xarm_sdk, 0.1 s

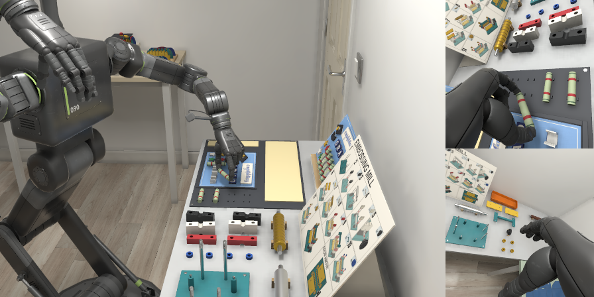R 426 -408 526, -1 0 -100, 100 0 -1, 96, tips 15 -12 123, 21 106 124, 4 106 125, -13 107 122, -28 104 102. L 440 190 56, -7 -5 -100, -85 53 3, 40, tips 15 -9 124, 15 -84 125, 6 -45 62, -10 -42 56, -22 -42 51. Base. Camera 1080 -1048 818, -42 80 -44, 89 45 -2
right.set_servo_cartesian([425.7, -407.7, 526.1, -179.6, -0.1, 90.1])
right.set_gripper_position(850)
right.move_thumb(15.0, -12.0, 123.1)
right.move_index(21.1, 105.6, 124.2)
right.move_middle(4.0, 106.3, 125.3)
right.move_ring(-12.5, 106.7, 121.6)
right.move_little(-28.1, 104.4, 102.2)
left.set_servo_cartesian([439.7, 190.0, 55.7, 178.3, -4.5, -122.1])
left.set_gripper_position(356)
left.move_thumb(14.9, -9.4, 124.4)
left.move_index(15.4, -84.0, 125.5)
left.move_middle(6.3, -45.3, 62.4)
left.move_ring(-9.8, -42.2, 55.8)
left.move_little(-22.0, -42.0, 50.8)
base.move(0.0, 0.0, 0.0)

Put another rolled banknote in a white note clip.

right.set_servo_cartesian([425.5, -407.6, 526.2, -179.7, 0.0, 90.1])
left.set_servo_cartesian([419.8, 210.9, 55.9, 178.3, -3.3, -111.1])
left.set_gripper_position(220)
left.move_thumb(17.2, -40.0, 119.3)
left.move_index(17.8, -54.3, 120.4)
left.move_middle(6.3, -44.5, 62.9)
left.move_ring(-9.9, -42.4, 55.7)
left.move_little(-21.3, -41.1, 51.4)
